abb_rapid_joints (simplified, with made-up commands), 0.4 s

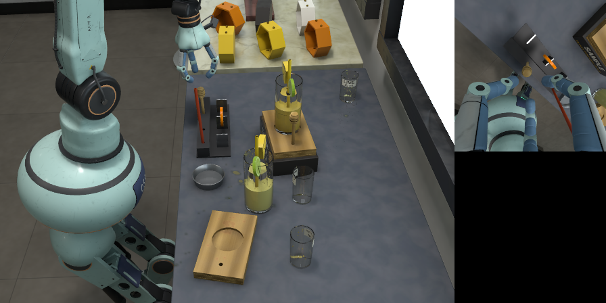R joints -43 -7 134 -14 47 125, 233 188 174, 8 -4 -100, 29 -95 6, 43, tips 0 -30 146, 26 15 147, -26 15 146. Torso joints 272. Base. Camera 306 -1176 997, 0 78 -63, 100 -3 -4
MoveAbsJ [-42.8,-6.9,133.7,-14.2,46.6,125.2], v10, fine, tool0;
g_MoveTo 43.5;
Set_thumb [0.0,-29.9,146.4];
Set_index [25.8,14.6,146.6];
Set_middle [-25.7,15.0,146.4];
Set_torso [271.5];
Set_base [0.0,0.0,0.0];

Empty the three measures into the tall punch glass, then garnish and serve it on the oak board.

MoveAbsJ [-44.3,-5.3,133.9,-14.9,45.2,127.5], v40, fine, tool0;
g_MoveTo 43.3;
Set_thumb [0.0,-29.6,146.4];
Set_index [26.0,14.3,146.8];
Set_middle [-25.8,15.0,146.3];
Set_base [-0.1,-0.1,0.0];
